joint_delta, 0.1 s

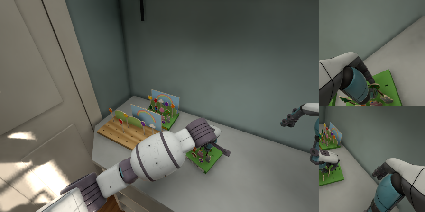R joints 15 90 10 133 67 -67 48, 546 -391 323, 0 0 -100, 100 0 0, 119, tips 21 -14 152, 30 130 154, 6 130 155. L joints 58 12 -56 105 16 -78 35, 660 -171 94, 9 -5 -99, -87 48 -11, 2, tips 21 -42 153, 24 -74 155, 9 -55 89. Torso joints 502. Base. Head 7 37. Camera 187 11 685, 79 10 -61, 13 -99 0

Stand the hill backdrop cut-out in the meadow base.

L507500506509508486498501t500499500i500500500m500500504
